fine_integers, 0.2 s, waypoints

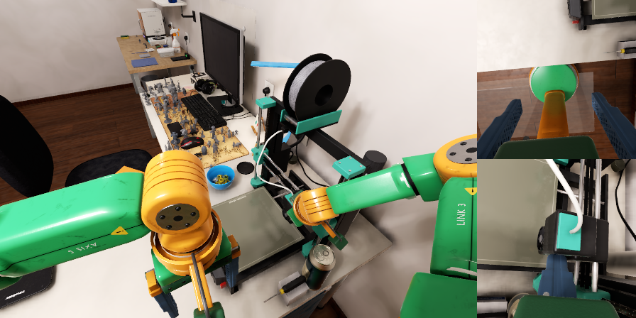R 394 -351 220, 43 -32 -84, 0 -93 36, 0. L 275 -50 357, 0 0 -100, 0 -100 0, 80. Camera 142 -41 727, 68 -34 -65, -45 -89 0
39447,-35097,21962,27126,1076,6197,0,27459,-5008,35686,-31377,0,-3,8000

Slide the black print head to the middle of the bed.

40870,-35050,21949,27129,1095,6246,0,27511,-5012,35670,-31394,-5,9,8000
